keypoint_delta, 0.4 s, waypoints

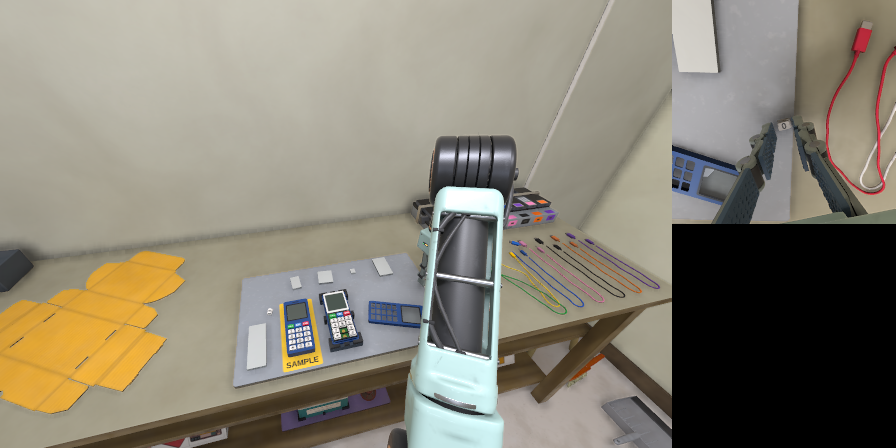R 288 610 583, -1 100 0, 87 0 49, 24. Base. Camera 659, 0 57 82, 100 0 0

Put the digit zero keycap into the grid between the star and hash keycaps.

R499513500501501501501501500
